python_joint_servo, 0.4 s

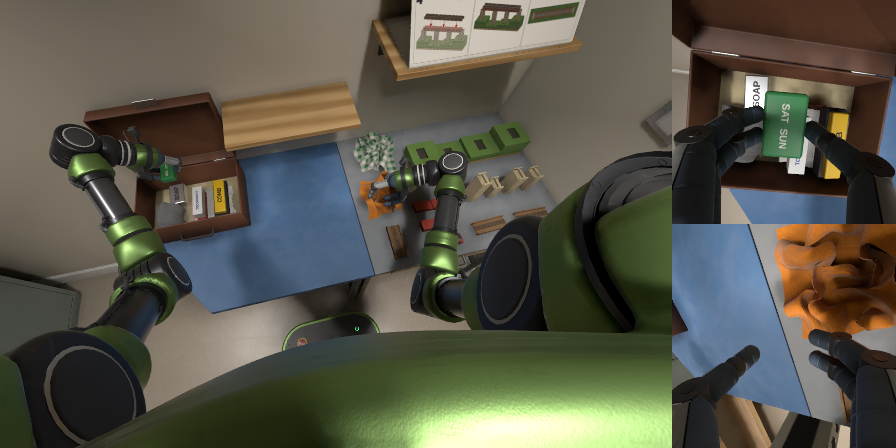R joints 29 5 90 70 -105 90, 489 -257 102, 13 48 -87, -22 -84 -50, 46, tips 0 -32 145, 12 31 147, -12 31 147. L joints 22 30 80 46 -104 77, 672 356 201, 32 -1 -95, 2 -100 2, 36, tips 0 27 145, 12 -26 147, -12 -26 147. Torso joints 696. Base. Camera 92 -14 879, 40 -10 -91, -24 -97 0
right.servo_j([0.511, 0.087, 1.576, 1.230, -1.836, 1.567])
right.gripper.move(0.046)
right.move_thumb(0.000, -0.032, 0.145)
right.move_index(0.012, 0.031, 0.147)
right.move_middle(-0.012, 0.031, 0.147)
left.servo_j([0.384, 0.525, 1.390, 0.807, -1.811, 1.337])
left.gripper.move(0.036)
left.move_thumb(0.000, 0.027, 0.145)
left.move_index(0.012, -0.026, 0.147)
left.move_middle(-0.012, -0.026, 0.147)
torso.move(0.696)
base.move(0.000, 0.000, 0.000)

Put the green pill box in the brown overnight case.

right.gripper.move(0.047)
left.servo_j([0.438, 0.601, 1.056, 0.768, -1.681, 1.128])
left.gripper.move(0.021)
left.move_thumb(0.000, 0.019, 0.143)
left.move_index(0.012, -0.021, 0.145)
left.move_middle(-0.012, -0.019, 0.145)
